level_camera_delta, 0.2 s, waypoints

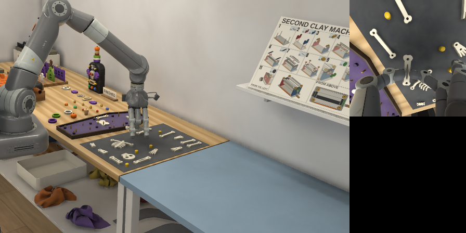R -123 727 1867, 0 100 0, 25 0 -97, 7, tips 0 -17 158, 30 113 166, 0 13 161, -30 113 166. Base. Camera 786, 3 34 94, 100 -7 0

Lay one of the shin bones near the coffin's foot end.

R496493500500499500493t500502498i500498501m500497498r500498501 B500500500
